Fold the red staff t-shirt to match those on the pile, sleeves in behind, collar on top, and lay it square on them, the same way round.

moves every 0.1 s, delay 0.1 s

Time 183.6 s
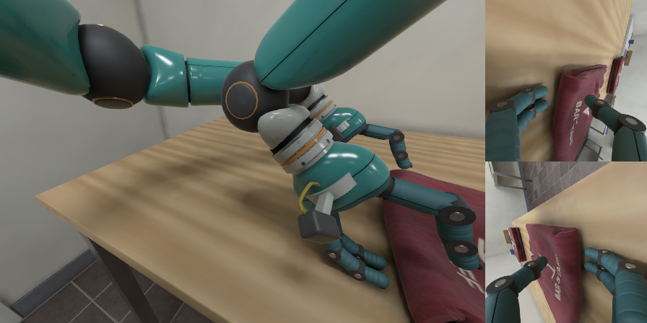C529 R542547276568562460446578531055t500463645i512535646m488535646e552463270 L564547319567562460553422468055t500537645i512465646m488465646e457505313 E526529

R500501500 Li500498500
Lm500499500
Li500498501
Li500497501m500499501
R501501500 L500501500m500498501
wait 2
Ri500502500
Ri500502501m500501501 Lm500499500
Rm500502501 Li500497500
hold
Ri500502500
R502500499t500501500m500501500 L501501499i500498500m500500499
R503500497500501499500 L504500497499500499500
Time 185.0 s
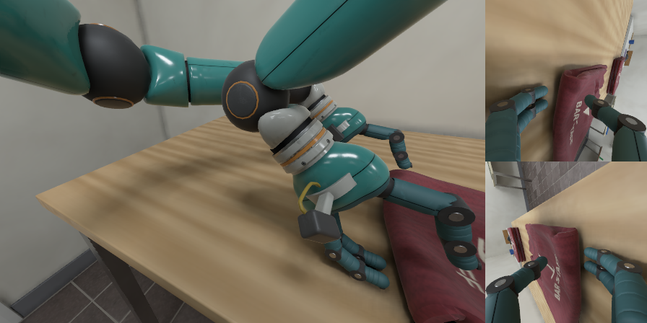C529 R542547276567563461446578532055t500463645i512535647m488535647e552463270 L565547319567563460554422468055t500537645i512465647m488464647e457505313 E526529

R504500497t500502500i500498500m500498500 L507500495t500498500i500502500m500502500
R504500498499500499500t500505499i500495499m500495499 L508501495t500494499i500505499m500505499
R504501498t500509499i500491499m500491499 L508501496t500490498i500509498m500508499
R503501498t500513498i500489498m500489498 L507501496t500485497i500512498m500512498
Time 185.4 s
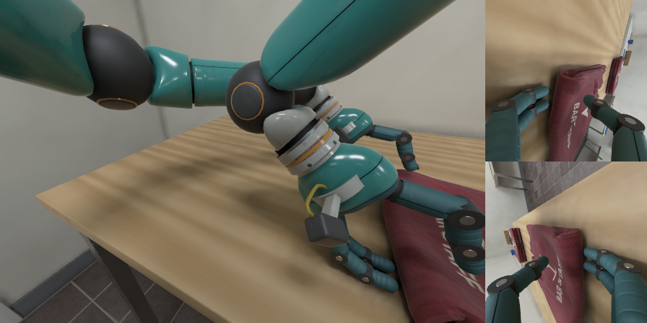C529 R544547275568562460447579531050t500466645i512533647m488533647e553463270 L567547317567562460553421468049t500534645i512467646m488467646e458505313 E526529

R503501499t500499501i500501500m500501500 L506501497t500501501i500499501m500499501
Li500496501
R502501499t500494501i500504501m500504501 L502501499t500507502i500495501m500496501
R502501499 L502501499
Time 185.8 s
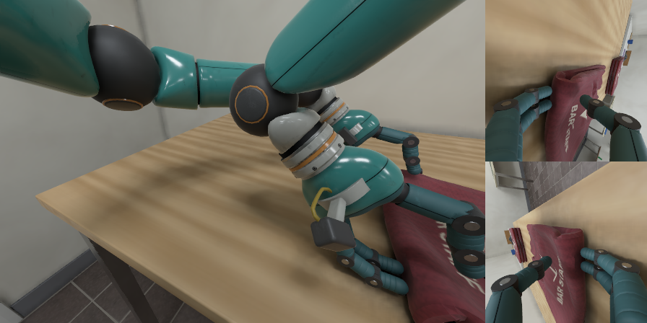C529 R545548274568562460447579531045t500469645i512531646m488531646e554463270 L569547316568562460553421468044t500531645i512470646m488469647e460505312 E526529

R502501499t500503500i500498500m500498500 L502501499t500497500i500502500m500502500
R502501499t500509498i500494499m500494499 L502502499t500493499i500505499m500505499
R502501499t500516496i500489498m500489498 L502502499t500486497i500510498m500510498
Rt500524492i500482495m500482495 Lt500479493i500516496m500516496
